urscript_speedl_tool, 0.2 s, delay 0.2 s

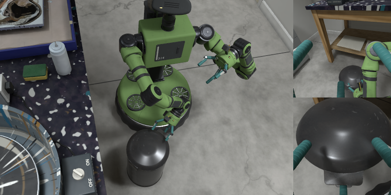R 159 1415 660, -53 59 -61, -85 -41 33, 102. L 318 925 724, -75 18 -63, -65 -36 67, 102. Camera 1825, 5 84 54, 100 -6 0

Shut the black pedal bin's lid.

speedl(in_tool([-0.016, -0.011, 0.014, 0.00, 0.00, 0.00]), a=5) # right
rq_move(0) # right
speedl(in_tool([0.000, 0.000, 0.000, 0.00, 0.00, 0.00]), a=5) # left
rq_move(0) # left
